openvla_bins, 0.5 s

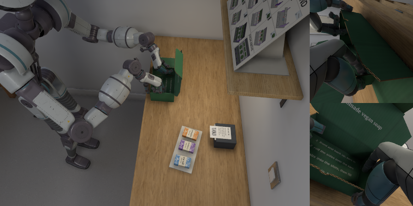R -1 -67 1653, 4 62 78, 99 10 -13, 39, tips 22 19 153, 20 104 154, 8 53 96. L 93 -217 1778, 76 42 50, 8 -82 57, 0, tips 17 -47 152, 34 -63 153, 5 -65 154. Base. Camera 2220, 0 -59 -81

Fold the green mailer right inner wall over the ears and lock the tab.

127 122 121 108 107 130 84 128 128 128 129 123 129 128 128 125 127 131 132 128 128 128 0 130 128 127 128 129 127 128 127 128 128 128 128
